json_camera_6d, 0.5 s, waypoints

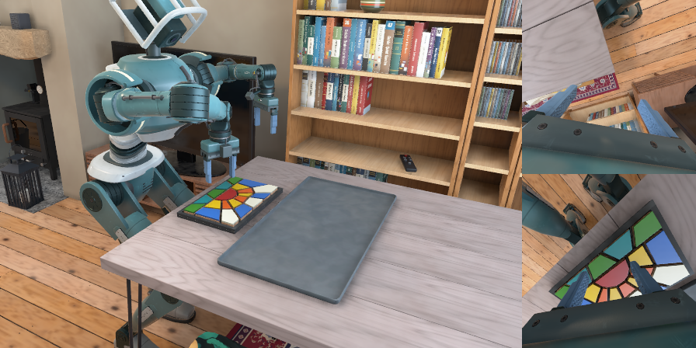R -127 6 1375, -3 92 40, 82 -21 53, 74. L 16 -186 1709, -2 92 39, -51 -35 79, 109. Base. Camera 621, 2 -92 -39
{"right": {"position": [-0.127, 0.006, 1.375], "rotation": [-0.568, -0.338, 0.750, 0.823, -0.206, 0.530], "gripper": 0.074}, "left": {"position": [0.016, -0.186, 1.709], "rotation": [-0.859, 0.181, -0.479, -0.511, -0.346, 0.787], "gripper": 0.109}, "base": [0.000, 0.000, 0.000]}

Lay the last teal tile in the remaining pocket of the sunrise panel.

{"right": {"position": [-0.145, 0.016, 1.239], "rotation": [-0.567, -0.333, 0.753, 0.823, -0.203, 0.531], "gripper": 0.110}, "left": {"position": [0.016, -0.186, 1.709], "rotation": [-0.859, 0.182, -0.478, -0.511, -0.347, 0.787], "gripper": 0.109}, "base": [0.000, 0.000, 0.000]}
